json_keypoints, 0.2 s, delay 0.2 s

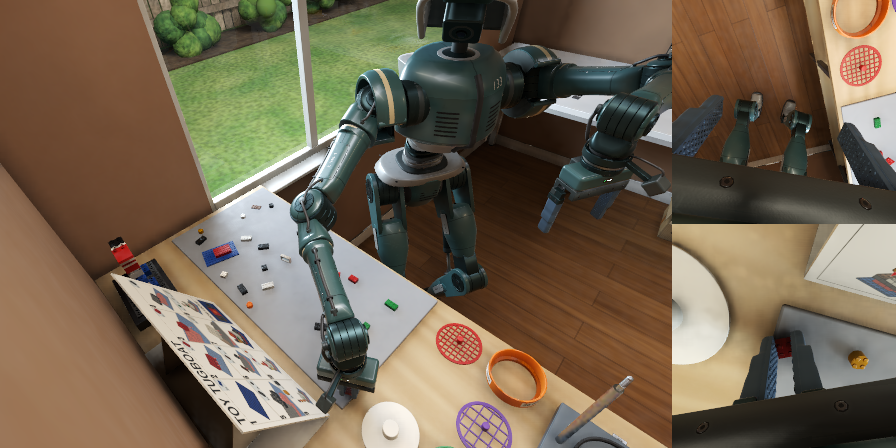R 544 -455 24, -1 0 -100, -52 -86 0, 15. L 475 21 310, 0 0 -100, 0 -100 0, 110. Base. Camera 851 -540 797, -71 18 -68, 28 96 -4
{"right": {"points": [544.5, -455.1, 144.5, 552.8, -440.1, 24.4, 534.9, -469.8, 24.5]}, "left": {"points": [475.1, 20.7, 430.4, 475.2, -44.3, 310.4, 475.1, 85.7, 310.4]}, "base": [0.0, 0.0, 0.000]}

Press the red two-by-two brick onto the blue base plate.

{"right": {"points": [514.2, -471.7, 171.2, 518.0, -463.7, 51.2, 506.8, -480.3, 51.4]}, "base": [0.0, -0.1, 0.000]}
